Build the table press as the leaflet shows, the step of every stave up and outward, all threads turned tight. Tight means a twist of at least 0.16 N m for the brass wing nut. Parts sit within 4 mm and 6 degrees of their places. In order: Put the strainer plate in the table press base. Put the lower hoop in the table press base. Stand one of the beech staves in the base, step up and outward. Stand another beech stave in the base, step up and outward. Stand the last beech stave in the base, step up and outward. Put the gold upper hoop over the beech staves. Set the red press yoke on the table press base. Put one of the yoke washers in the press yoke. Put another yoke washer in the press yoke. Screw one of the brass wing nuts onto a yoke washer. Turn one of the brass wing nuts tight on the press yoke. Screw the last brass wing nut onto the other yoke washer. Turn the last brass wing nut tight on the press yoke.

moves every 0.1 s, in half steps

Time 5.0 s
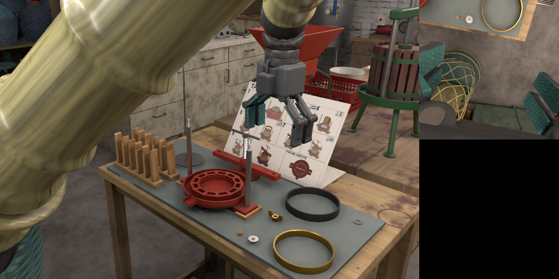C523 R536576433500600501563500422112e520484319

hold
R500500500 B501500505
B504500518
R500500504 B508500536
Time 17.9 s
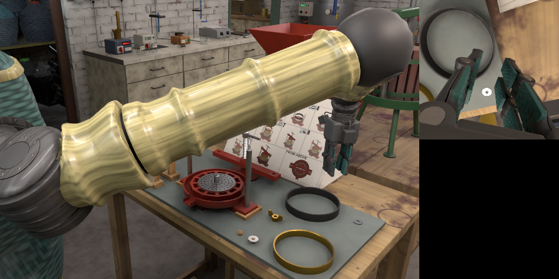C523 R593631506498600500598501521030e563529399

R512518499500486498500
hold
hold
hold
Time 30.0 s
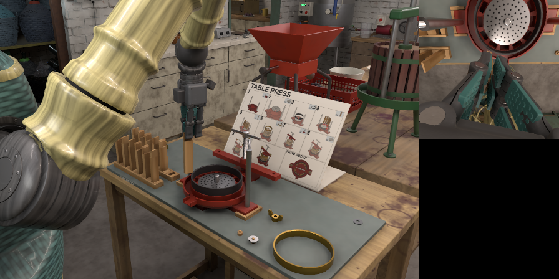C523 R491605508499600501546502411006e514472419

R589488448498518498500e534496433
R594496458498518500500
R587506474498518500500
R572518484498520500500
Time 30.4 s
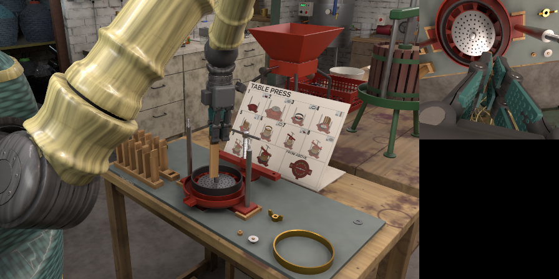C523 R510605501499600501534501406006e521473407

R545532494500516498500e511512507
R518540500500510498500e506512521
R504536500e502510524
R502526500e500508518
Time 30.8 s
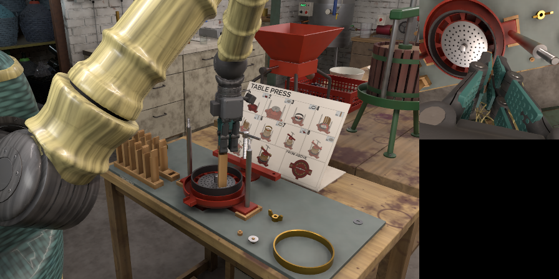C523 R514613500499600501527501404006e523475410

R500514500e501506510
hold
hold
R500508498
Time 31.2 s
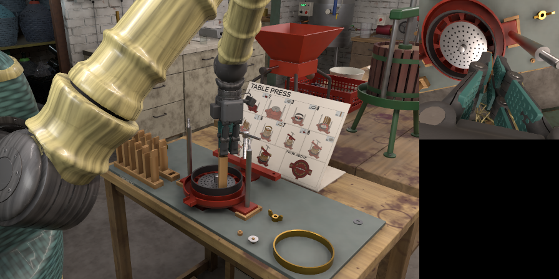C523 R514614500499600501527501404006e523476411

R500516496498500498500
R500518498
R498516500
R498518500
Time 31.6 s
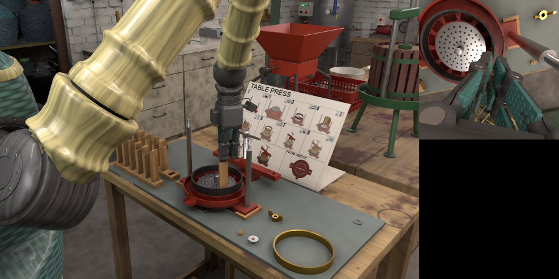C523 R514618500500600500527500404006e522477414

R498522500
R500522500
R500518500
Re506506503
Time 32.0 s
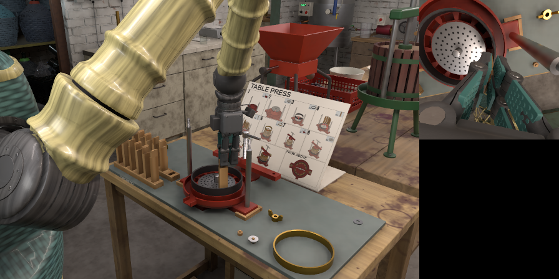C523 R514622500500600500527500404006e522478417

R498502498
hold
hold
R500502500500498500517
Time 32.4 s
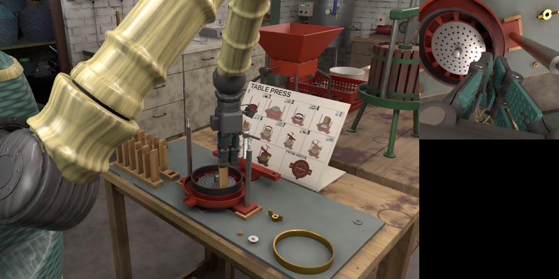C523 R514622500500600500527500404006e523478416

hold
hold
hold
R498484500
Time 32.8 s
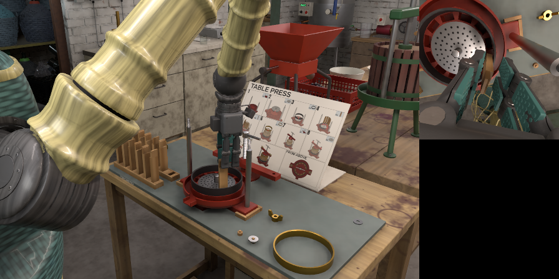C523 R514622500500600500528500404023e523479416

R498454500500498500500
R485436507500492500500e495480465
R465434515500486500500e490484477
R443450531500482500500e480486502
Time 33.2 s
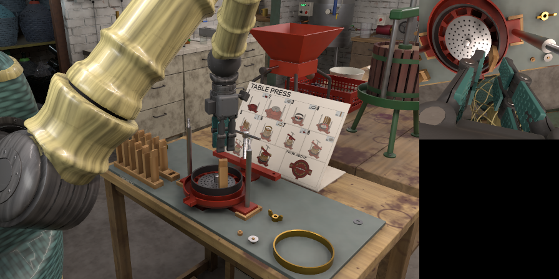C523 R509609502500600501535501406023e521475411

R419472547500480500500e471492535
R408490558500482500500e464498559
R408502564500484500500e463506571
R411512568500486502500e463514577
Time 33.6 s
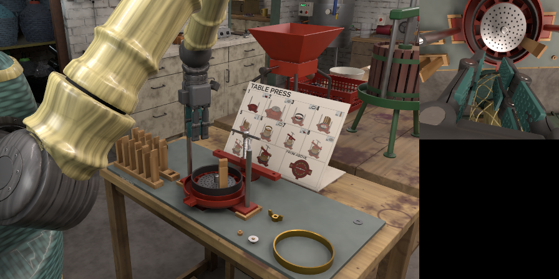C523 R490607514501600500547500412023e514474422

R415518571500486502500e463518579
R421520577502486500500e464526583
R426522582502486500500
R434526586502484502500
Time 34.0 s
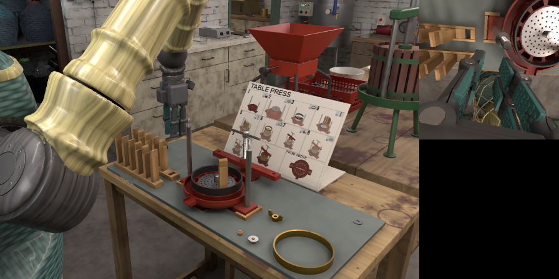C523 R473612531500600500557500418023e505479440

R443530591502484502500e472548582
R455534592502482500500e479556578
R470538588502482500500e485560571
R482544567502482500500e493556558
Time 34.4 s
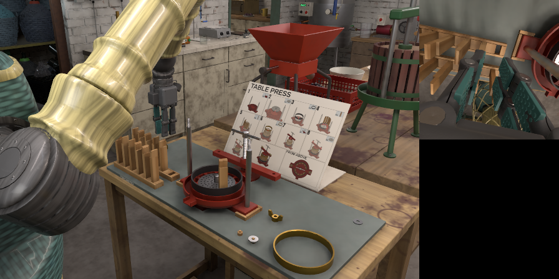C523 R464620550500600500567500426023e499491457

R492548539502486500500
R501546516502492500500
R504536504502496500500
R502524500
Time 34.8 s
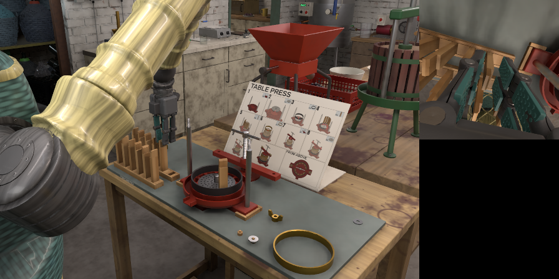C523 R463629554500600500571500430023e499498464

hold
hold
hold
R500500500500500500477
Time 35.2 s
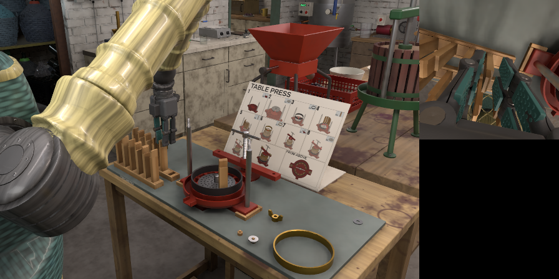C523 R463629554500600501571501430023e499499465

hold
R500500500
hold
hold
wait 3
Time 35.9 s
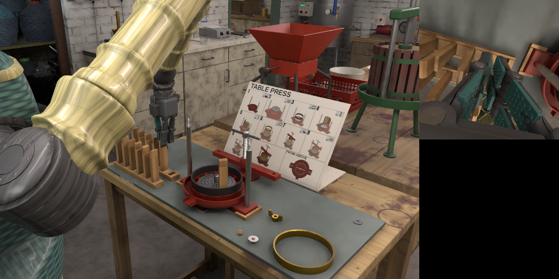C523 R463629554500600501571501430006e499499465

R500480500
R502460500
R510456499e514484479
R526466498
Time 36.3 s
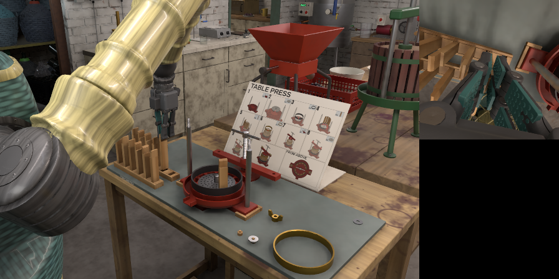C523 R464623554500600501571501430006e500496462

R555468493
R580464485
R591460474e557488445
R593462466e560490439
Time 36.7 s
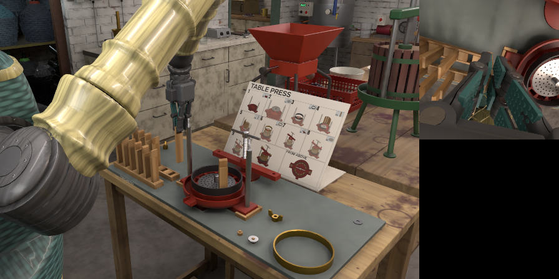C523 R477616552500600501571501430006e509493453

R590466456e552486436
R585466450e549482430
R578464441e545480428
R576466435e543480422
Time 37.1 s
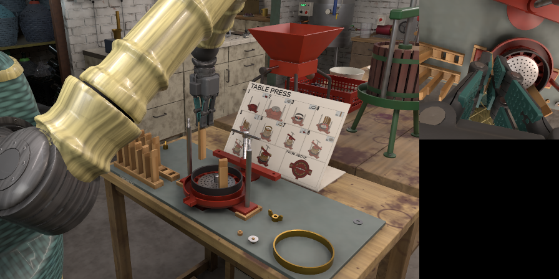C523 R499608540500600501571501430006e521490437

R571468428e542480417
R565470422e538480413
R558472415e534480411
R546476414e530484410
